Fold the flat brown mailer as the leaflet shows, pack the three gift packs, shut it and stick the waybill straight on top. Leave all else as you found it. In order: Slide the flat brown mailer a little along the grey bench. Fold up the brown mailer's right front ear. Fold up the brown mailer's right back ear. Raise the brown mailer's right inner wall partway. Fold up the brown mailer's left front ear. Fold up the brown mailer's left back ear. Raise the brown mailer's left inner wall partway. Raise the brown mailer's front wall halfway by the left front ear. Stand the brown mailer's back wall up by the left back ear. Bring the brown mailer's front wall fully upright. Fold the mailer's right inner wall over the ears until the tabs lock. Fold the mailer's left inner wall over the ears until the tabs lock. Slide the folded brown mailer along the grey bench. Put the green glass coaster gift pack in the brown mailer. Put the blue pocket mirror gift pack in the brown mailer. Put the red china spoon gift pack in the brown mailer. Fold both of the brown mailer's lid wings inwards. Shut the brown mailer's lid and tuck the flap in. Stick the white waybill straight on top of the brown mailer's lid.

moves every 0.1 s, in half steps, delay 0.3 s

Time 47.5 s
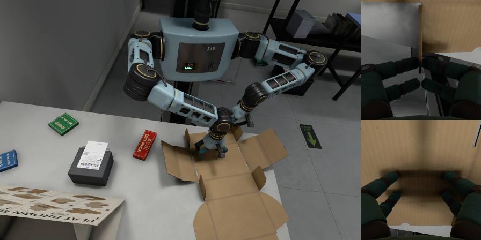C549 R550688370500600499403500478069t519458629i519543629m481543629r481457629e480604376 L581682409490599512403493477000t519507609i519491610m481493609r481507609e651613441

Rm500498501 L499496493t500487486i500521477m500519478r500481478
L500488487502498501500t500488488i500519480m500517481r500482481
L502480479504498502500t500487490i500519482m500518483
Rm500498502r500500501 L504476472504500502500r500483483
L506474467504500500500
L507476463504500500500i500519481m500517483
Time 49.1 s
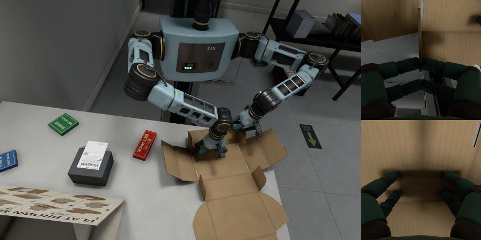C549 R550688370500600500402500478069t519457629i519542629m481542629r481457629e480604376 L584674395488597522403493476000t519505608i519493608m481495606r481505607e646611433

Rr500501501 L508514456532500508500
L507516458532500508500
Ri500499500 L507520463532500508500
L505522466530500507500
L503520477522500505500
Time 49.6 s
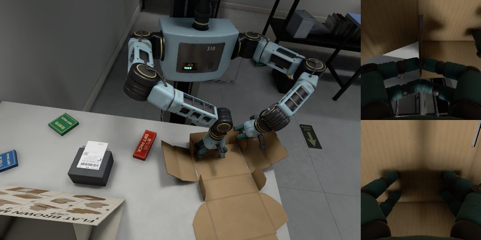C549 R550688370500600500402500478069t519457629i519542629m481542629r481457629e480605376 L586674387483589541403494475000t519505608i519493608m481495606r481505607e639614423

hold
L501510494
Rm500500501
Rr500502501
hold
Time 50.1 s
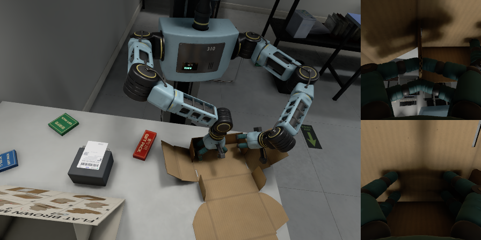C549 R550688370500600500402500478069t519457629i519542629m481542629r481457629e480605376 L587676382480581555404494474000t519505608i519493607m481495606r481505607e633617417

hold
Rt500499500
L501502498
Rr500502501
Rr500502500
Ri500499501
L500500500
hold
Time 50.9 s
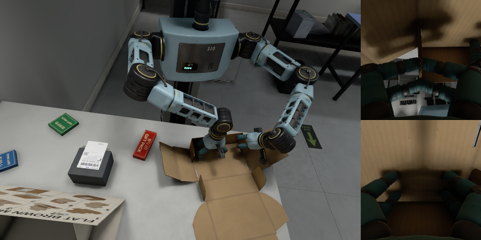C549 R550688370500600500402500478069t519457629i519543629m481543629r481457629e480605376 L587676382480581555404494474000t519505608i519493607m481495606r481505607e633617417

Lm500516483r500484483
L499502497t500488489
Lt500489489i500518482m500514484r500485483
Rr500502501 Lt500495495i500509492m500506493r500494493
Lt500501500i500499500m500496500r500504500
Lt500503500i500496500m500494500r500507500
Rt500498500 Lt500505500i500495500m500492501r500508501
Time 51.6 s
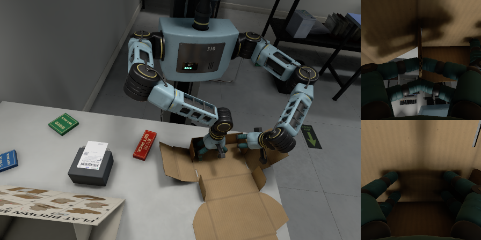C549 R550688370500600500402500478069t519457629i519543629m481543629r481457629e480604376 L587676382480581555404494474000t519505608i519493607m481495606r481505606e633617417

Lt500513500i500488500m500487501r500513501
Ri500499500 Lt500520501i500482502m500481503r500518503
Lt500515502i500486502m500485503r500515503
hold
Li500497501r500504501
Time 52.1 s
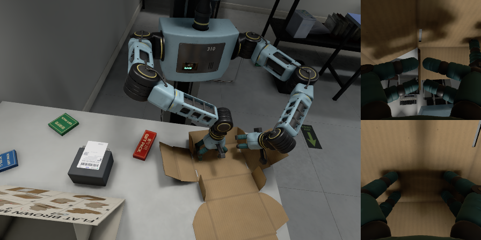C549 R550688370500600500402500478069t519457629i519543629m481543629r481457629e480604376 L587676382480581555404494474013t519515608i519485608m481485607r481515607e633617417

Rt500498501 Lt500501501m500498501r500502501
Rr500503501
hold
L502488492r500501500
L505466482m500500501r500500501
L508448464492500498500r500500501
L512440448480500496500r500499500
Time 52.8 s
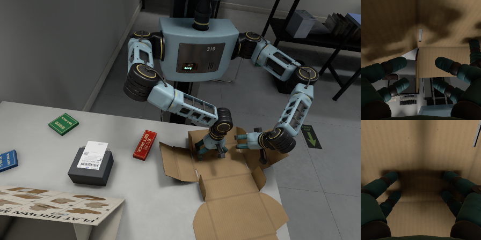C549 R550688370500600500402500478069t519457629i519543629m481543629r481457629e480604376 L587676382480581555404494474036t519526610i519474610m481474610r481526610e633617417

Rm500500501 L517450430459500492500r500500499
Ri500500501 L521468416440500488500r500500499
Rr500503501 L524484406426500485500
Rt500497501 L526492402417500485500m500500499
Rt500497500 L527496399411500484500
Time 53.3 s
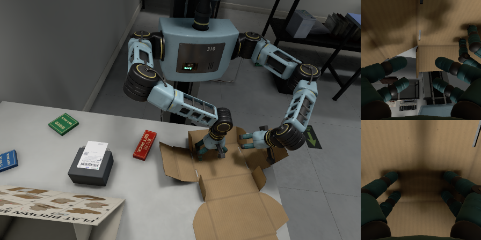C549 R550688370500600500402500478069t519457629i519543629m481543629r481457629e480604376 L589667373482588544404493474036t519526610i519474610m481474611r481526610e633611417

L527498399411502484500
L524510409419502486500
L518528425433502489500e524508527
L510550448452500492500
Ri500499500 L505566471
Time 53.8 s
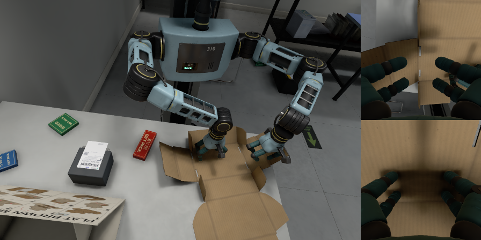C549 R550688370500600500402500478071t519457629i519543629m481543629r481457629e480604376 L595666352493599490403491479036t519526610i519474610m481474610r481526610e639609423

L502562488
Rt500499500r500502501
hold
hold
Rt500500501 L498504499
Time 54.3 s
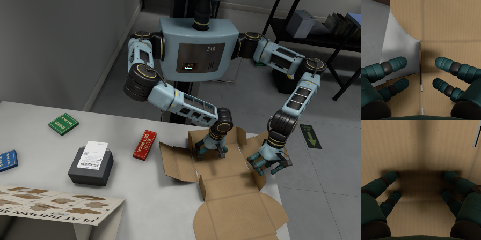C549 R550688370500600500402500478071t519456629i519543629m481543629r481457629e480604376 L597676343497594465402490481036t519526610i519474610m481474610r481526610e641612425

hold
L498502499
Rt500501500i500498501
Rm500499501 Lt500493507i500506504
Lt500492508
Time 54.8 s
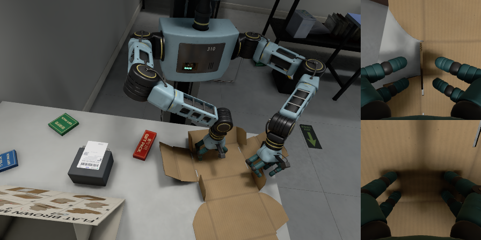C549 R550688370500600500402500478071t519456629i519543629m481543629r481457629e479604376 L597677343497593464402490481036t519526610i519474610m481474610r481526610e641613425

Lt500492508i500506504
Rt500501500 Lt500491507i500506504
Rr500501501 Lt500490506i500506503
Rm500498501 Lt500490505i500506503
Rt500502500 Lt500490504i500507503
Ri500497501 Lt500492505i500507503
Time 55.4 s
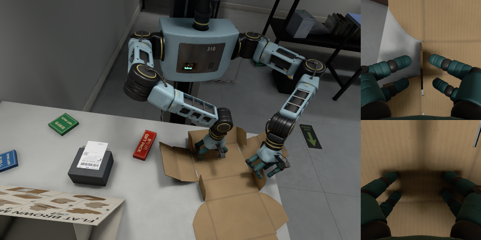C549 R550688370500600500402500478071t519456629i519543629m481543629r481458629e480604376 L597677343497593464402490481019t519516621i519481615m481474610r481526610e641613425

Lt500497505i500507502
Li500507502
Rt500502500 Lt500500503i500507502
Li500507501
Lt500496501i500507501
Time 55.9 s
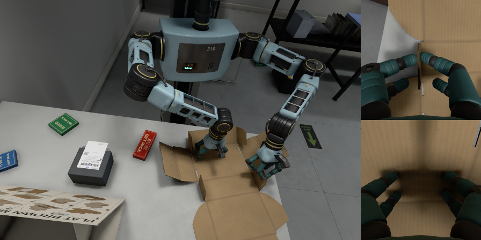C549 R550688370500600500402500478071t519457629i519543629m481543629r481457629e480604376 L597677343497593464402490481000t519506629i519489620m481474610r481526610e641613425

Lt500494498i500507501
Lt500491496i500508501
Rm500498501 Lt500489492i500509499
Rr500501500 Lt500497496i500511496
Lt500495495i500516490
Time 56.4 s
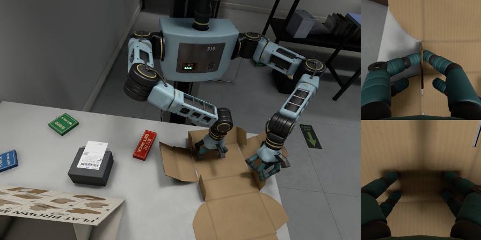C549 R550688370500600500402500478070t519457629i519543629m481543629r481457629e480605376 L597677343497593464402490482000t519508633i519494624m481474610r481526610e641612425

Lt500493494i500515490
Lt500488493
Lt500485493i500512492
Rr500501501
Ri500497500
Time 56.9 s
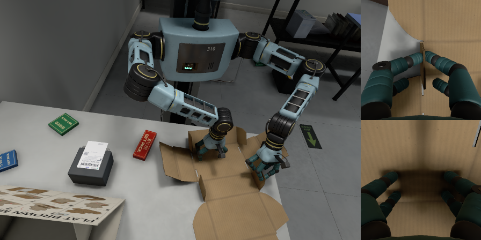C549 R550688370500600500402500478070t519457629i519543629m481543629r481457629e480604376 L597677343497593464402490482000t519511630i519497623m481474610r481526610e641613425

hold
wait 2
Rt500501501m500498501 L498496504
L496492507
Ri500497501r500501502 L495488513
L495484518
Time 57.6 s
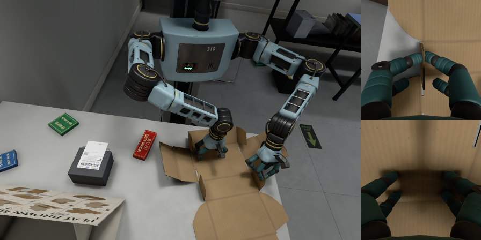C549 R550688370500600500402500478070t519457629i519543629m481543629r481457629e480604376 L597677343497593464402490482000t519509630i519496624m481474610r481526610e641613425

L494482524
Rr500501501 L494480528
L494480533
L492482536
L490484540
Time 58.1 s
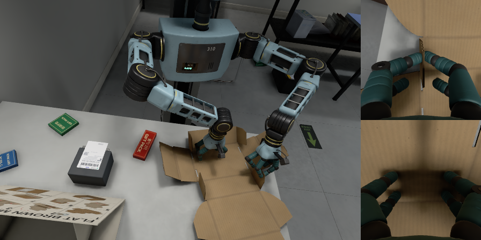C549 R550688370500600500402500478070t519457629i519543629m481543629r481457629e479604376 L596675346497593464402490482000t519509630i519496624m481474610r481526610e642611427

L489488542
L489494542
L491498543
Rt500501500 L491504543
L491510543
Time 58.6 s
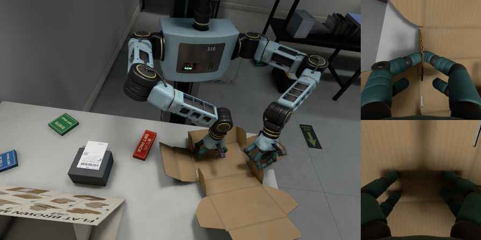C549 R550688370500600500403500477070t519457629i519543629m481543629r481457629e479604376 L594672354497593464402490481000t519508630i519495625m481474610r481526610e645611431

L489516542
L489520542
L490524540
Rr500501500 L492528536
L494530533e507504513
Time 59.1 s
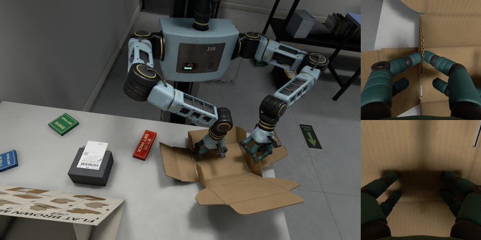C549 R550688370500600500403500477070t519457629i519543629m481543629r481457629e480604376 L593673362497593463402490482000t519508630i519495624m481474610r481526610e648611435

L493532530
Rt500501500 L493534526
R496520498 L495532522
R497504501 L497526514503500499500
R497488501
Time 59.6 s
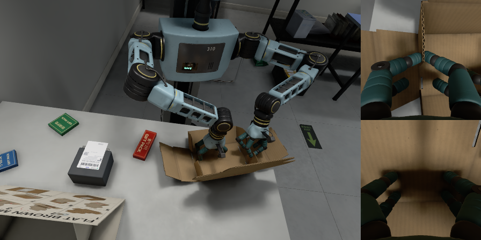C549 R550688370500600500403500477070t519457629i519543629m481543629r481457629e480605376 L591677369497593463402490482000t519508630i519495624m481474610r481526610e649612438

R497484501
Rm500499500
Ri500501499m500501499
Rt500499500i500502499r500499500
hold
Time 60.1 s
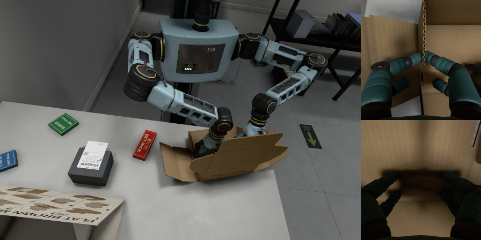C549 R550687370500600500403500477067t519458629i519540630m481541630r481458629e479604376 L590680371497593464402490482000t519508629i519495624m481474610r481526610e650613439

Ri500502500m500501500
R497494501498500499500t500503496i500497493m500496493r500504493
R490460506492500493500t500515484i500486483m500486483r500515483 L501506503
R483420514485500490500t500515484m500486484
R476388519481500485500t500511486i500488487m500489487r500512487 L501506503
R468380521479500484500t500507492i500492492m500492492r500508492
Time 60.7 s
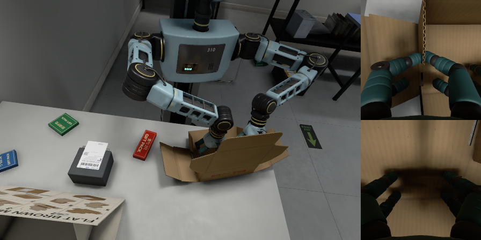C549 R550685370500600499403500477066t519459627i519540627m481540627r481459627e478602376 L590680371497593464402490482000t519508630i519495624m481474610r481526610e650613439

R442404510483500489500t500501499i500498499m500498499r500502499e414440524
R417438498488500493500t500507496i500488494m500488494r500512494
R406480488t500503499i500498498m500498498r500501498
R412510486t500502498
R439518490500500500500t500501500i500502500m500502500r500498500
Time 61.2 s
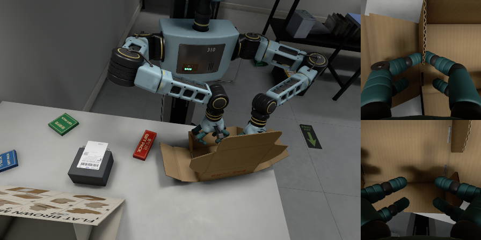C549 R545667372509599488403506477035t519475611i519525611m481526611r481475611e466592379 L591680371497593464402490482000t519508630i519495624m481474610r481526610e650613439

Rt500501500
Rt500501500r500501500
hold
Rt500499500
hold
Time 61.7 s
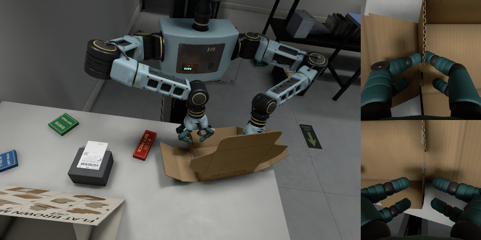C549 R530666370511598485403507477028t519479609i519522609m481523609r481477609e451591383 L591680371497593464402490482000t519508630i519495624m481474610r481526610e650613439

R499502502t500505500i500495500m500495500r500505500
R497508501t500505500
R496518503t500505500i500495500m500495500r500505500
R496530503t500505500i500495500m500495500r500505500
R499538502t500505500i500495500m500495500r500505500
R499538502t500505500i500495500m500495500r500505500
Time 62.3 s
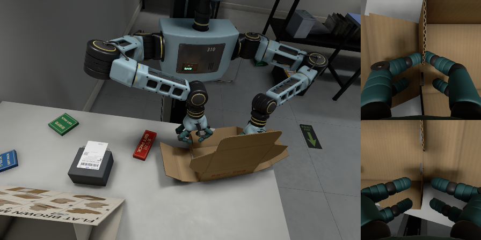C549 R530667370511598485403507477021t519482609i519519609m481519609r481481609e451592382 L591680371497593464402490482000t519508630i519495624m481474610r481526610e650613439

R499532502t500505500i500495500m500495500r500505500
R499520502t500505500i500495500m500495500r500505500
Rt500505500i500495500m500495500r500505500
R499504502t500505500i500495500m500495500r500505500
Rt500504500i500495500m500495500r500505500
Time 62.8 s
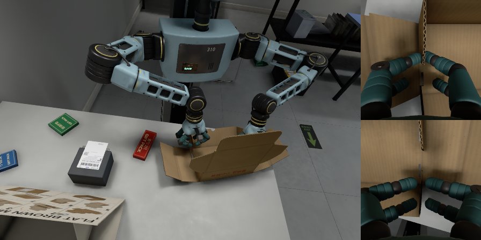C549 R530673370510598485403507477009t519488609i519513609m481513609r481487609e452594381 L591680371497593464402490482000t519508630i519495624m481474610r481526610e650613439

Rt500503500i500495500m500499500r500501500
Rt500503497i500495496m500495496r500505496
Rt500500498i500499498m500498498r500502498
R500500500
R501500494496500498500
R504500488492500498500
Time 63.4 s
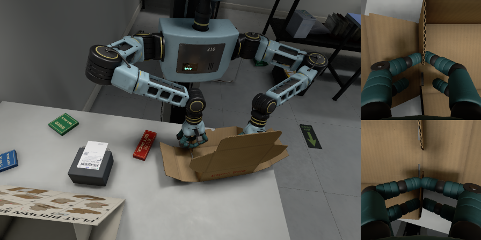C549 R530675370511598485403507477000t519494609i519507609m481508609r481492609e452595381 L591680371497593464402490482000t519508630i519495624m481474610r481526610e650613439

R507502479486500497500
R508502473481500497500
R509506466478500495500t500501500
R510508465476500494500e513496498
R510512465474500493500
R509516466473500495500
